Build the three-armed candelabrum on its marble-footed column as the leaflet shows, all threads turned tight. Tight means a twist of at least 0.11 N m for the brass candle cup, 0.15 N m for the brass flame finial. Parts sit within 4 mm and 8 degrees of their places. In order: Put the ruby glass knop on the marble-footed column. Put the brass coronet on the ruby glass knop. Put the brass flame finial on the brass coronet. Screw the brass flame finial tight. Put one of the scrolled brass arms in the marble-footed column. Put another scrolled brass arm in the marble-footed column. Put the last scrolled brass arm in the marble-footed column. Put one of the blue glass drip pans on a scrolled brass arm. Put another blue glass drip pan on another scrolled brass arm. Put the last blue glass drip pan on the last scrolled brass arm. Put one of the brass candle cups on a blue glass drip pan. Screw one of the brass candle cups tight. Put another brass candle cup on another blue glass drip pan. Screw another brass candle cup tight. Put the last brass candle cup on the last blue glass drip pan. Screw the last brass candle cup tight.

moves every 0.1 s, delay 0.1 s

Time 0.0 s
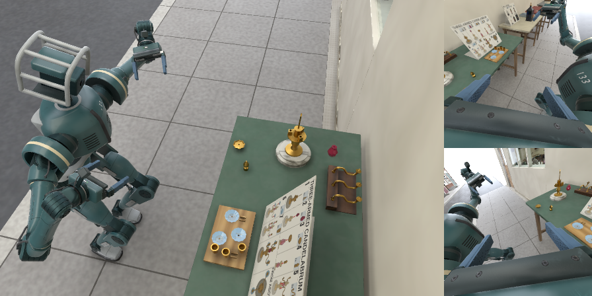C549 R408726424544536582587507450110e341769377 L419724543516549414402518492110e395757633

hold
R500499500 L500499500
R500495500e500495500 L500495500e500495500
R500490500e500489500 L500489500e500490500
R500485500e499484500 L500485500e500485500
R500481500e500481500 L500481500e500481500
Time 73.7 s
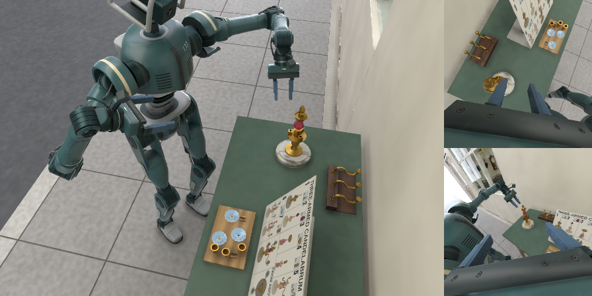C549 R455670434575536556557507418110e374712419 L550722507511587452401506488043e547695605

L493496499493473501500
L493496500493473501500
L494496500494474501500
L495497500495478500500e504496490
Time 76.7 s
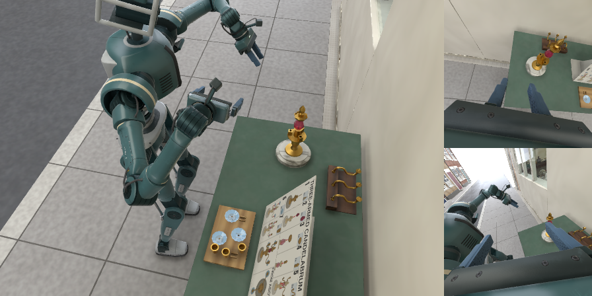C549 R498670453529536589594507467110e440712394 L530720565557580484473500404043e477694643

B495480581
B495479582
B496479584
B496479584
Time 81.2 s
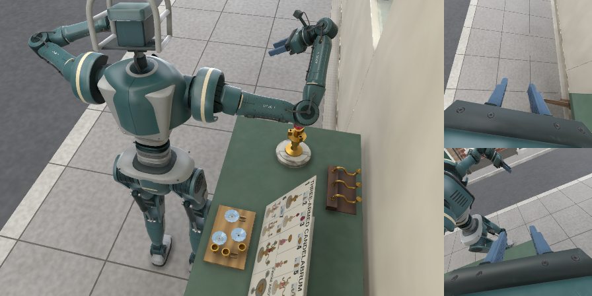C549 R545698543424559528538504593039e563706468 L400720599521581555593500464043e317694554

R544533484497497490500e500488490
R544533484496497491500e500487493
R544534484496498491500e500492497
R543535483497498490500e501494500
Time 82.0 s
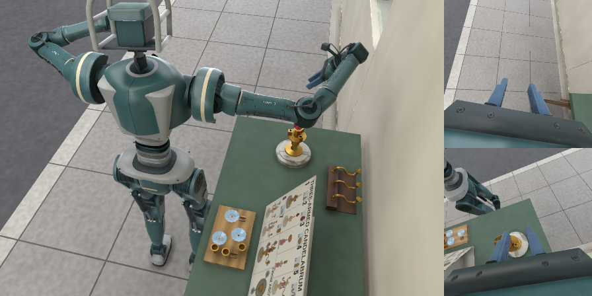C549 R582729527442580517532503595034e563702464 L400720599521581555593500464043e317694554

R530541471497498490500e497508491
R527541469498498490500e496511488
R525541467498498490500e495514487
R524541466498498490500e495513487
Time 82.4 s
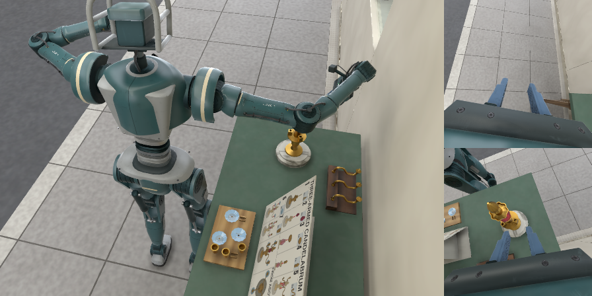C549 R594744516452587513529502596034e562704461 L400720599521581555593500464043e317694554

R523541466498498490500e495511487
R523540466498498490500
R523540466498498490500
R522540467498498490500
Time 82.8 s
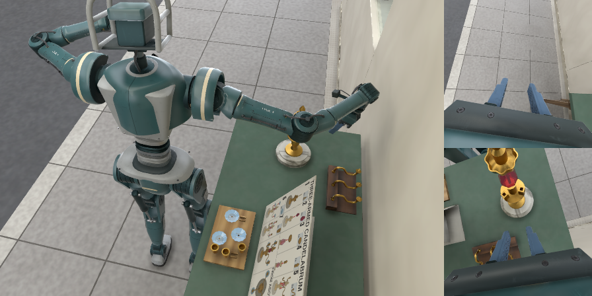C549 R606764498467594509525500597034e559711455 L400720599521581555593500464043e317694554

R522540467498498491500
R522539468498498491500
R519532473498499492500
R514524480498499494500
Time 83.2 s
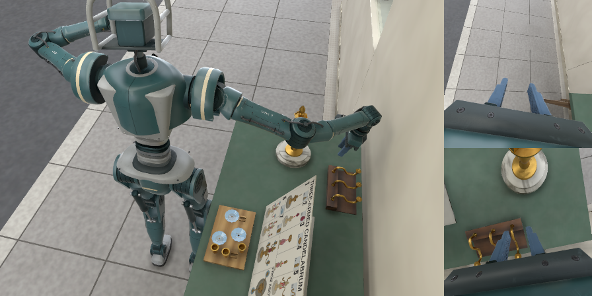C549 R615781484479598505522500598034e558714454 L400720599521581555593500464043e317694554

R508513489499499496500
hold
hold
R500500501
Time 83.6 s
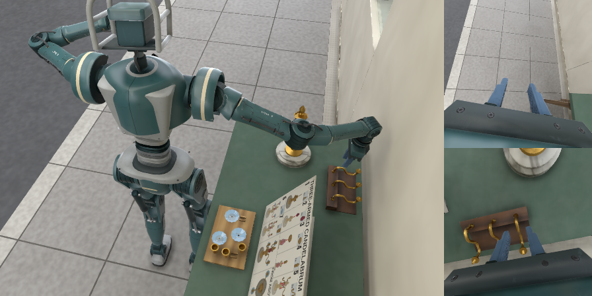C549 R618786480483599503521500598034e558715454 L400720599521581555593500464043e317694554

hold
R500502500
R499511499
R498521499
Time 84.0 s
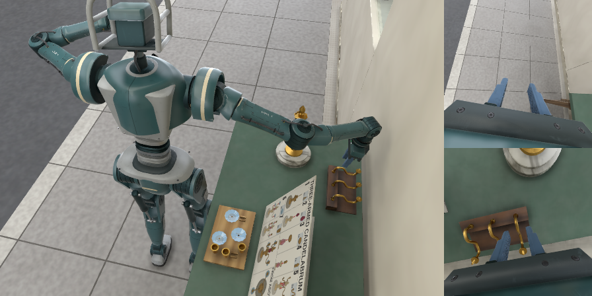C549 R618788479483599503521500598034e558716454 L400720599521581555593500464043e317694554

R499523500
R500520500
R499518499
R499516500499500499500
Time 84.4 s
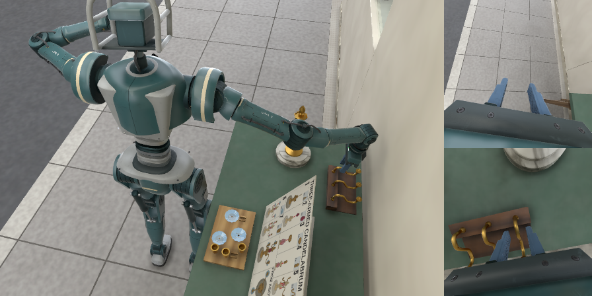C549 R617797479483599503521500598034e558720458 L400720599521581555593500464043e317694554

R500510500
R500503500500500500500
hold
R500500500500500500466
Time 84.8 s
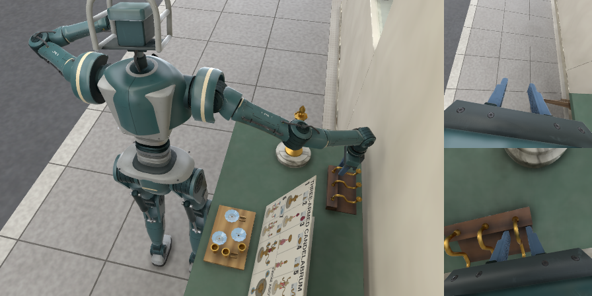C549 R617799479484599503521501598034e557722459 L400720599521581555593500464043e317694554

hold
hold
hold
hold
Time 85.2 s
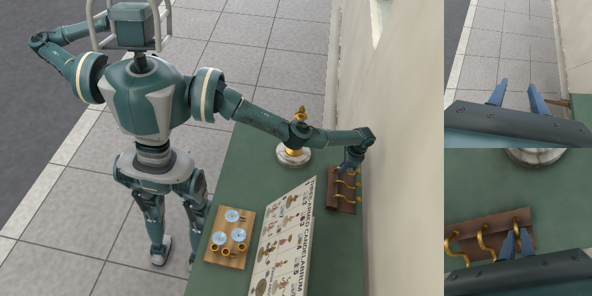C549 R617800479484599503521501598008e557722459 L400720599521581555593500464043e317694554

hold
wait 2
R501491500
R501483500
R501478500
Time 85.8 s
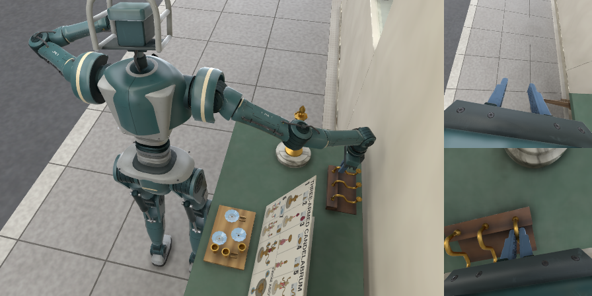C549 R618798479484599503521501598008e557721459 L400720599521581555593500464043e317694554

R500478500e500492490
R495474501500503500500e496495482
R489469502499508500500e492495475
R479467503499516500500e485504469
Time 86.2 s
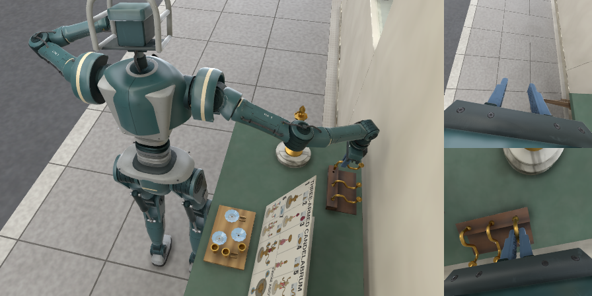C549 R617788480484599503523500597008e557717453 L400720599521581555593500465043e317694554

R471469506499525500500e479511467
R468471506499529499500e477514470
R467471507499530499500
R466472507499530499500
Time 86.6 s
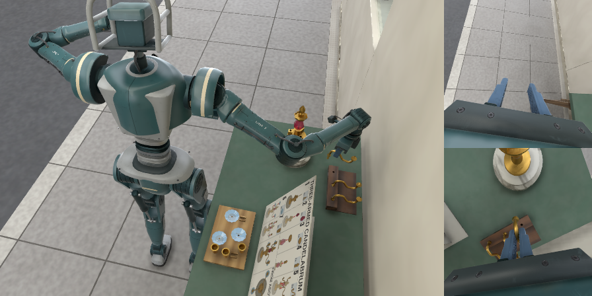C549 R606774482488599507553501585008e549720439 L400720599521581555593500465043e317694554

R466472508499530499500
R466472508499530500500e485506486
R467474508499529500500e487505489
R469484507499523500500
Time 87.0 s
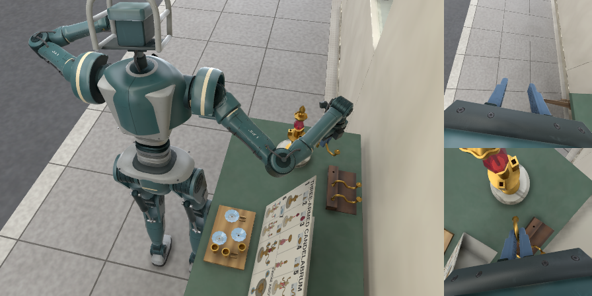C549 R589760485495599510588500547008e539725429 L400720599521581555593500465043e317694554

R474497507500515500500
R484503505501507501500
hold
hold
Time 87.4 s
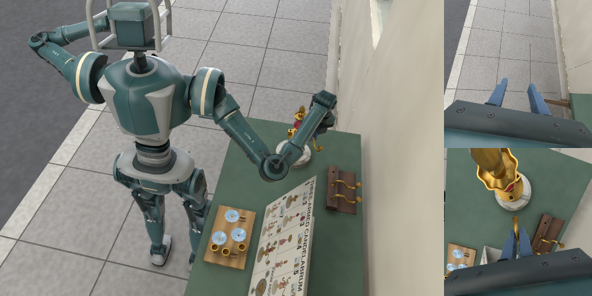C549 R580758487497599510596499529008e536728427 L400720599521581555593500464043e317694554

R500500501500500500500
hold
hold
R499501504
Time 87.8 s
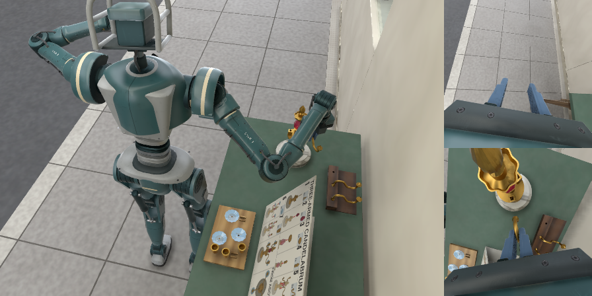C549 R580758487497599511596500529008e536728427 L400720599521581555593500464043e317694554

R498503508
R497503510
R497503511
R497504511
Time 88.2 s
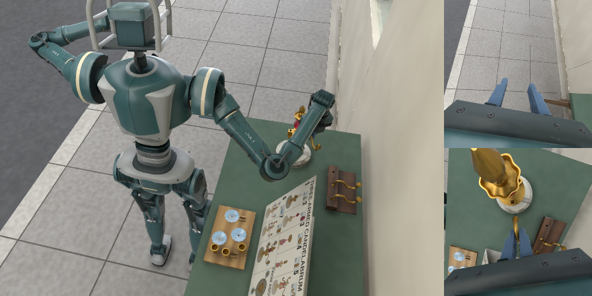C549 R579759490497599510596500529008e537728428 L400720599521581555593500464043e317694554

R497504510500500499500
R496503510
R496503511
R497504511499500500500
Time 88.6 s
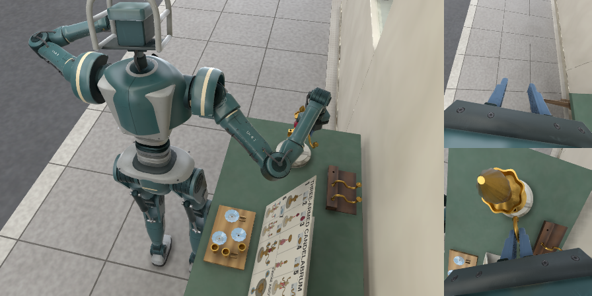C549 R577761495498599511596499529008e538728430 L400720599521581555593500465043e317694554

R498503510
R498502506
hold
hold
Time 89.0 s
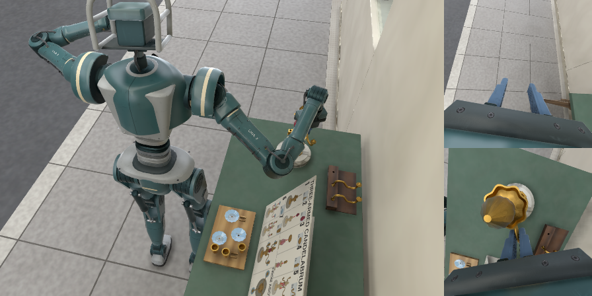C549 R576762499498600510596499530008e540728432 L400720599521581555593500464043e317694554

hold
hold
R500501500500499500500
R500503500
R500504500
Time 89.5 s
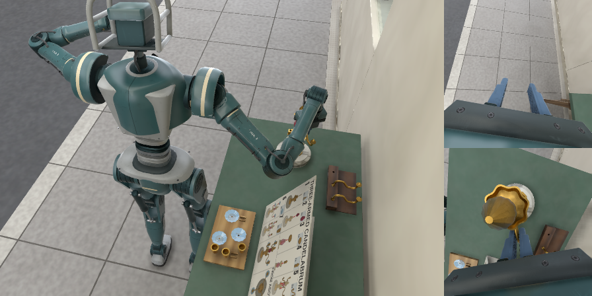C549 R576763499498599510595499530008e540728432 L400720599521581555593500464043e317694554

R500505500
R500505500
R500505500
R500505500
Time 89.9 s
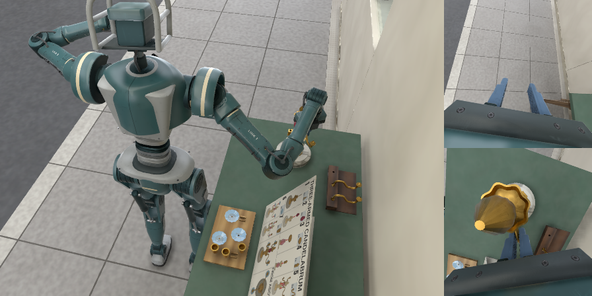C549 R576765499498600510595499530008e539728431 L400720599521581555593500464043e317694554

R500505500
R500505500
R500505500
R500505500
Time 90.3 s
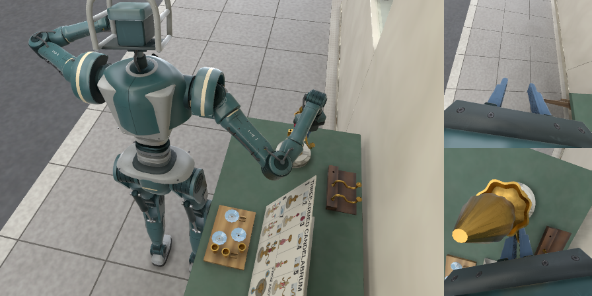C549 R576768499498600510595499530008e539729431 L400720599521581555593500464043e317694554

R500504500
R500503500
hold
R500501500500500500500
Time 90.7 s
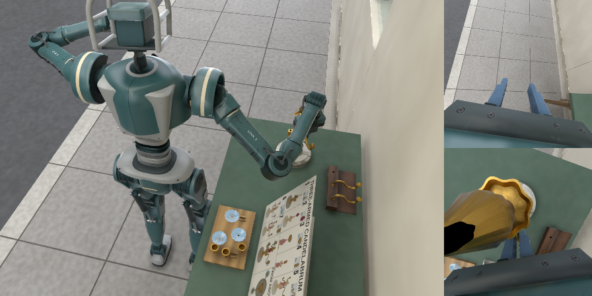C549 R576769499498599510595499530008e538729431 L400720599521581555593500464043e317694554

R500500500
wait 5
R500500501500500500517
hold
hold
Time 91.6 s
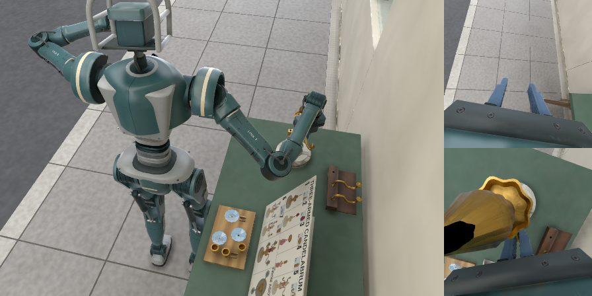C549 R576769499498599510595499530017e538729431 L400720599521581555593500464043e317694554

hold
hold
hold
R500493499
R500481498
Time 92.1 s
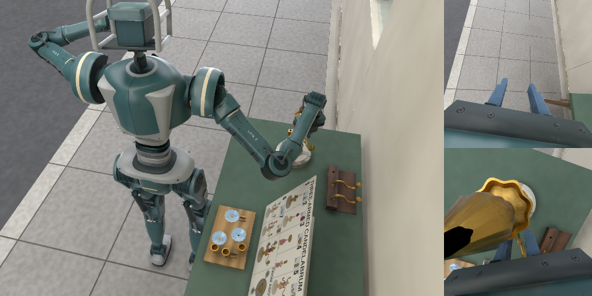C549 R576768499498599510595499530025e539729431 L400720599521581555593500464043e317694554

R506476492500496500509
R517478482501490500500
R527486473501485501500
R533494468501481501500
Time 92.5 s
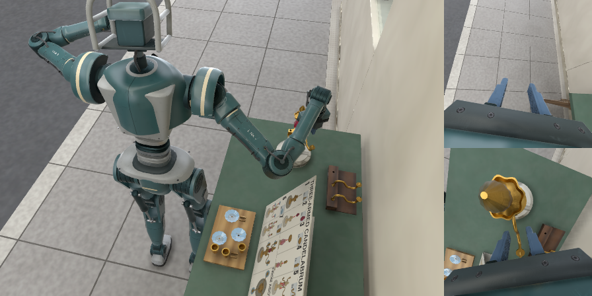C549 R582759493497599511592499540034e540726430 L400720599521581555593500464043e317694554

R535499467501479501500
R535501467501479501500
R535506468501478501500
R534514469501476500500
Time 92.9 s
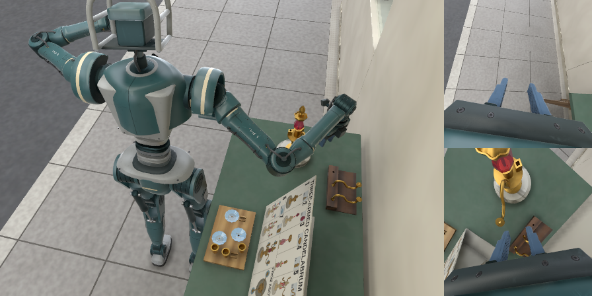C549 R595758481492599511578500563034e542722430 L400720599521581555593500464043e317694554

R530524472501476500500
R524535476500477501500
R520541481500478500500
R517544485501479500500
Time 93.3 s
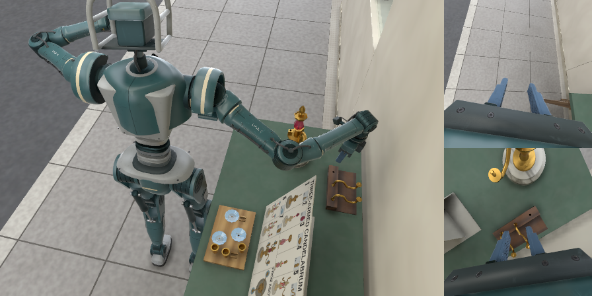C549 R608768468486599508551500586034e547717434 L400720599521581555593500464043e317694554

R514541488500481500500
R510532490500486500500
R507519494500491500500
R503508497
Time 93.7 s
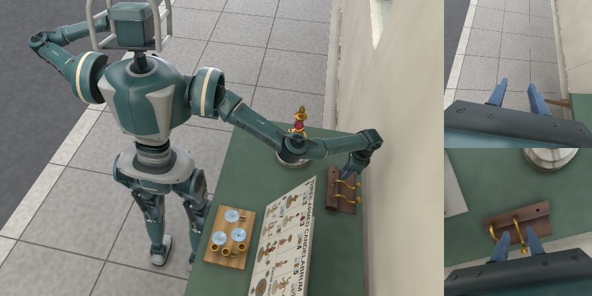C549 R615786462483598504523500597034e553718443 L400720599521581555593500464043e317694554

hold
hold
hold
R499510500500500499500
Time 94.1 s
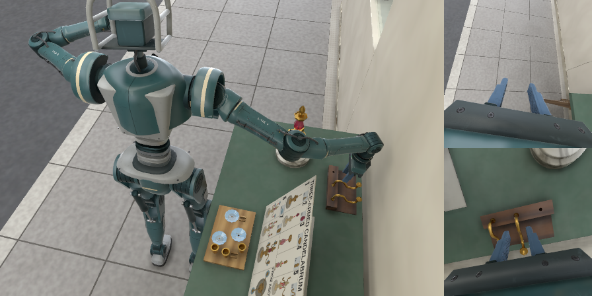C549 R615787462483598504521500598034e553718444 L400720599521581555593500464043e317694554

R498520500499499499500
R498522500499499499500
R499519501
R499517500
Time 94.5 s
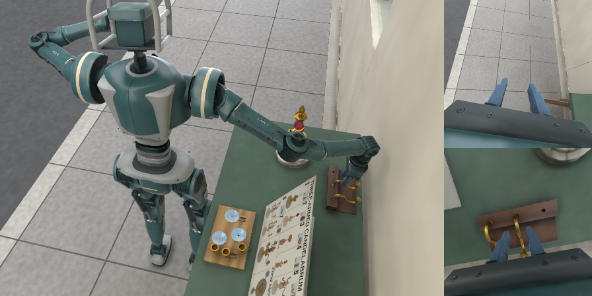C549 R614795462484599503520501598034e552721445 L400720599521581555593500464043e317694554

R499515500
R500509500
hold
hold
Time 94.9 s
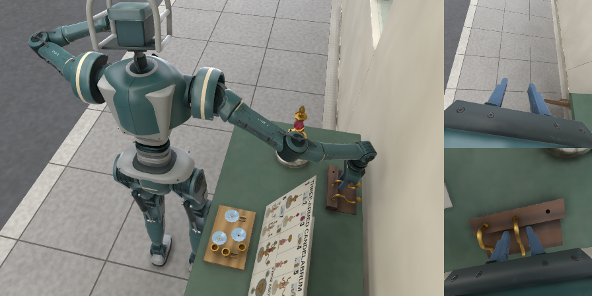C549 R614800462484599503520501598034e552723447 L400720599521581555593500464043e317694554

R500499500500500500466
hold
hold
hold
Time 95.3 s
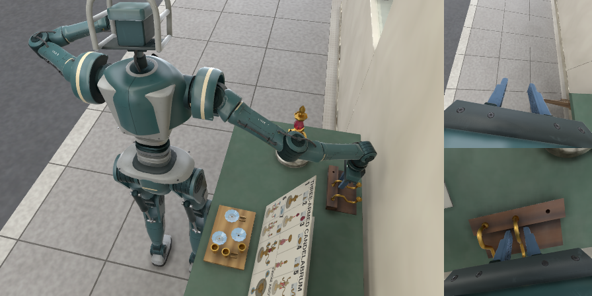C549 R614800462484599503520501598021e552723447 L400720599521581555593500464043e317694554

hold
hold
hold
hold
R500494500
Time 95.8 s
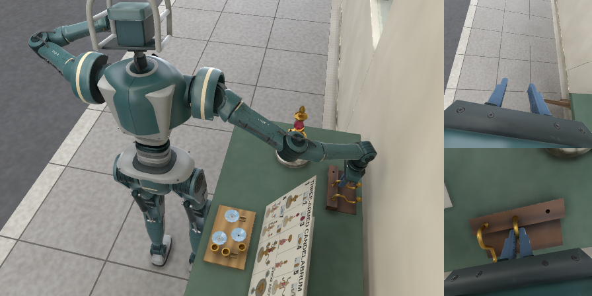C549 R614800462484599503520501598008e552723447 L400720599521581555593500464043e317694554

R500487500
R500484500
R501483500e497496494
R501482500
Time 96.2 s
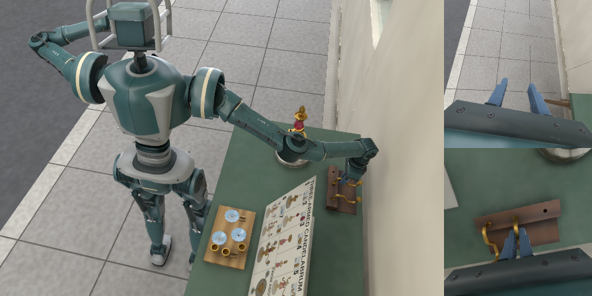C549 R614794462485599503520500598008e552720445 L400720599521581555593500464043e317694554

R500482500
R499482501
R498483500
R499490500
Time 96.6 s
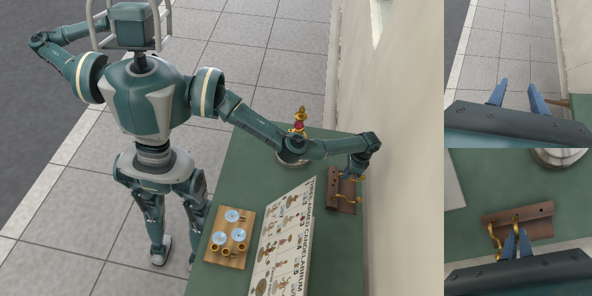C549 R614785462485599503521500598008e551718441 L400720599521581555593500464043e317694554

R500497500
hold
hold
Re498505501
Re496513503
